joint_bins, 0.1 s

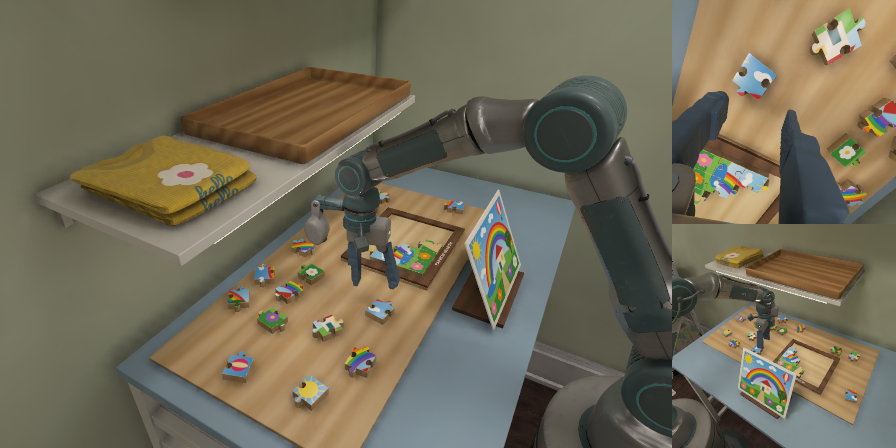R joints -8 28 94 2 60 69, 581 81 67, -4 3 -100, 89 46 -2, 65. Torso joints 18. Base. Camera 75 653 694, 60 -59 -54, -71 -71 -1

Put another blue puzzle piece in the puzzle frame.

131 129 128 131 116 155 186 128 128 128 128
